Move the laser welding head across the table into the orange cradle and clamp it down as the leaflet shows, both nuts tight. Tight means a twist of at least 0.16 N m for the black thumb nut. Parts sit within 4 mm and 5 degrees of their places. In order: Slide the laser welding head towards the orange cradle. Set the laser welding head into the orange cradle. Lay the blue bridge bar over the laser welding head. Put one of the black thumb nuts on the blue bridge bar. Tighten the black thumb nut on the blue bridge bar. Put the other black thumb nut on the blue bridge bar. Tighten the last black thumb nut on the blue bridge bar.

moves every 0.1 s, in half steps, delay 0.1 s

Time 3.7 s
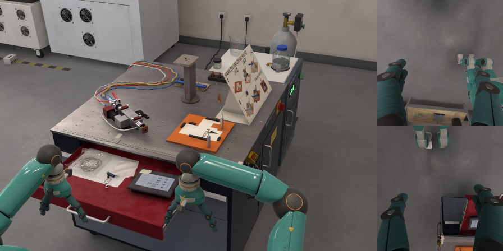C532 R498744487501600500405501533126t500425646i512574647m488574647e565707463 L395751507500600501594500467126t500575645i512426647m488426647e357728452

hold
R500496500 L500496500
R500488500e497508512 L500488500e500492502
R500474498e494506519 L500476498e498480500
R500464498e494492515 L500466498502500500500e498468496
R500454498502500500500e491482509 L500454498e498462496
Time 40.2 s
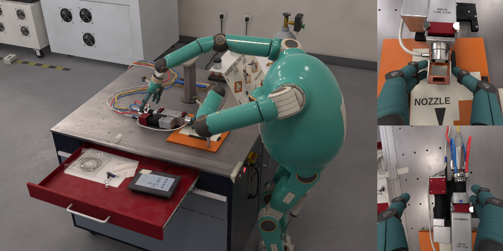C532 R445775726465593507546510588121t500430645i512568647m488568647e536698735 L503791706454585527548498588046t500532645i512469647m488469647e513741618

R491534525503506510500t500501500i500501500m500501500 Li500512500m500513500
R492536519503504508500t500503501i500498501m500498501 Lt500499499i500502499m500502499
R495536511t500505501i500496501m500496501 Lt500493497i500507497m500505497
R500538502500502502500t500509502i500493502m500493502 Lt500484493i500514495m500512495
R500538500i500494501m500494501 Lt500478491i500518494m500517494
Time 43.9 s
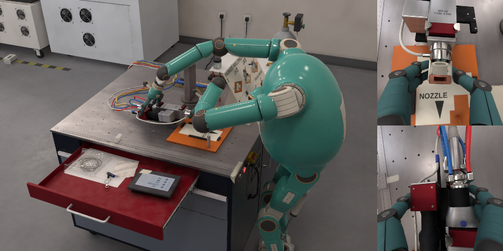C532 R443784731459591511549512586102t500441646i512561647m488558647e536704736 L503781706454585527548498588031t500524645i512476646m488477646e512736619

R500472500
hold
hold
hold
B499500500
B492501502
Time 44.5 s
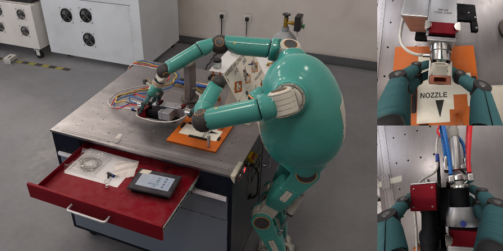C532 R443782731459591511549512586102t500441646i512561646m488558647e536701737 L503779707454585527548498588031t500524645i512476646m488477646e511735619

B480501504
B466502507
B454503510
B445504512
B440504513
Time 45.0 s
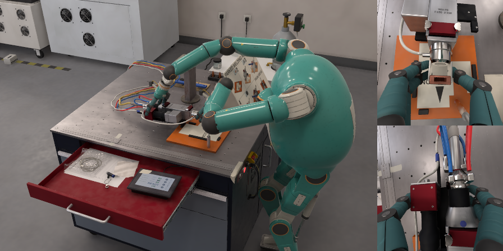C532 R454782724459591510548512587102t500441646i512561646m488558647e547701731 L514780701454585526546498589031t500524645i512476646m488477646e525735613

B440504513
B444503512
B451503511
B461503509
B474502506
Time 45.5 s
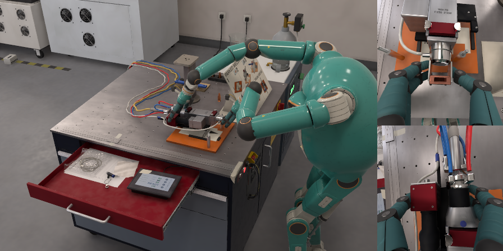C532 R482781707458590508543512589102t500441646i512561646m488558647e574701719 L543779687452585524542498591031t500524645i512476646m488477646e557735600

B489501503
hold
hold
hold
hold
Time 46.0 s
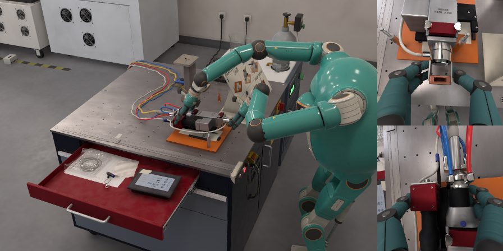C532 R487782704458591507542512590102t500441646i512561646m488558647e580701716 L549780684452585523541498591031t500524645i512476646m488477646e564735597

hold
hold
hold
hold
hold
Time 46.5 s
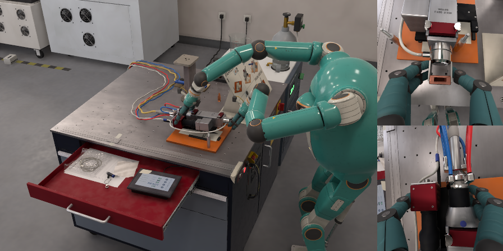C532 R487782704458591507542512590102t500441646i512561646m488558647e580701716 L549780684452585524541498591031t500524645i512476646m488477646e564735597

R512496497502500504500 L512512497502500504500
R518508496505500508500 L518532496505500508500
R522514498507500509500 L520542498505500509500
R518506498507500509500 L516538498507500509500
R514496496e500492500 L512522497505500506500
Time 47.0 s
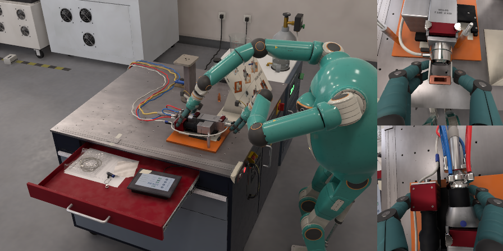C532 R490786703454588510542512590102t500441646i512561647m488558647e580698717 L551786684449582526541497591031t500524645i512476646m488477646e566740596

R509492495e498500504 L508510497
R506486499502500502500e496496502 L504498500502500502500
R508490499502500500500e496496500
Re498498498
R504484498
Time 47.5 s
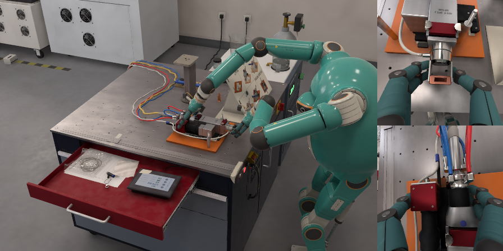C532 R491788703452587511542512590102t500441646i512561646m488558647e580698717 L552791683447580528541496591031t500524645i512476646m488477646e568742595

hold
hold
hold
R504486496 L504496498
R506488495504498500500 L504498498
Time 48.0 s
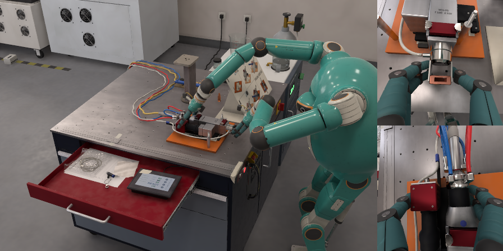C532 R491788703452587511542512590102t500441646i512561646m488558647e580698717 L552790683447580528541496591031t500524645i512476646m488477646e568742595

R506492495 L504502498
R504496498502500500500 L504504500
R504498498 L504506500
R504498498 L504506500
R504500498 L502502500
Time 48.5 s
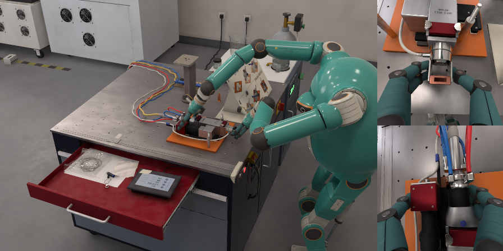C532 R491790703452587512542511590102t500441646i512561646m488558647e580700717 L552793683447580527541496591031t500524645i512476646m488477646e568743595

R506504497e495514507 L504502500
R506504499e495514507
R506504499e494506501
Re496502500
hold
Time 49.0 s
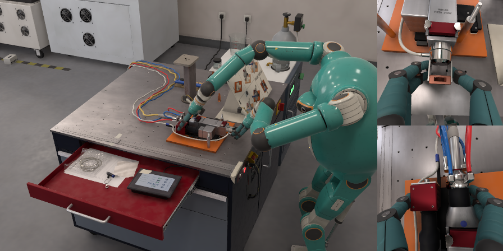C532 R491790703451586512542511590102t500441646i512561646m488558647e580702717 L552793683446579528541496591030t500523645i512476646m488478646e568744594

hold
R504510500t500520501i500482502m500483501 L502504498t500483494i500515496m500512496
Rt500507501i500494501m500494501 Lt500494498i500505499m500504499
Rt500499500i500501500m500501500 L504502498t500501500i500499500m500499500
Rt500498500i500502500m500502500 Lt500502500i500498500m500498500
Rt500497500i500503500m500503500 Lt500503500i500497500m500496500
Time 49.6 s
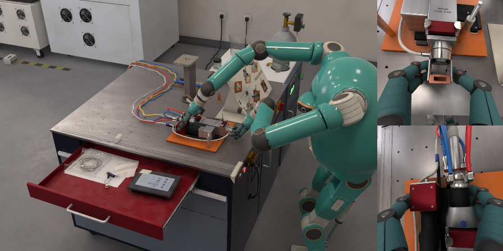C532 R491791703451586512542511590104t500439646i512562646m488559647e580702718 L553794683446580528541495591031t500524645i512474646m488478646e568744594

Rt500497500i500504500m500504500 L498496498500500500500t500504500i500497500m500495500
Rt500496500m500505500 L498496500t500507500i500495500m500493500
Rt500496500i500501500m500505500 Lt500506501i500497500m500494500
Rm500505499 Li500498500
R502496500t500499500 L500494500i500499500
